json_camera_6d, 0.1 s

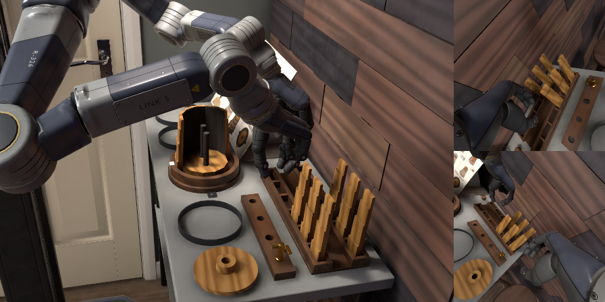R 83 28 817, -3 87 50, 84 -25 48, 26, tips 15 26 124, 24 67 125, 6 67 125, -10 40 66, -21 39 59. L 136 -36 1075, -3 87 50, -95 -18 26, 24, tips 15 -28 124, 23 -66 126, 7 -66 125, -10 -41 66, -21 -39 60. Base. Camera 703, 3 -87 -50
{"right": {"position": [0.083, 0.028, 0.817], "rotation": [-0.542, -0.429, 0.722, 0.840, -0.250, 0.482], "gripper": 0.026, "thumb": [0.015, 0.026, 0.124], "index": [0.024, 0.067, 0.125], "middle": [0.006, 0.067, 0.125], "ring": [-0.010, 0.040, 0.066], "little": [-0.021, 0.039, 0.059]}, "left": {"position": [0.136, -0.036, 1.075], "rotation": [-0.311, 0.465, -0.829, -0.950, -0.175, 0.259], "gripper": 0.024, "thumb": [0.015, -0.028, 0.124], "index": [0.023, -0.066, 0.126], "middle": [0.007, -0.066, 0.125], "ring": [-0.010, -0.041, 0.066], "little": [-0.021, -0.039, 0.060]}, "base": [0.000, 0.000, 0.000]}

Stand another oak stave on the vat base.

{"right": {"position": [0.083, 0.028, 0.818], "rotation": [-0.542, -0.430, 0.722, 0.840, -0.251, 0.481], "gripper": 0.025, "thumb": [0.015, 0.027, 0.124], "index": [0.024, 0.067, 0.125], "middle": [0.006, 0.067, 0.125], "ring": [-0.010, 0.040, 0.066], "little": [-0.021, 0.039, 0.060]}, "left": {"position": [0.148, -0.027, 1.060], "rotation": [-0.158, 0.488, -0.859, -0.987, -0.101, 0.124], "gripper": 0.024, "thumb": [0.015, -0.028, 0.124], "index": [0.023, -0.066, 0.126], "middle": [0.007, -0.067, 0.125], "ring": [-0.010, -0.041, 0.065], "little": [-0.021, -0.039, 0.060]}, "base": [0.000, 0.000, 0.000]}
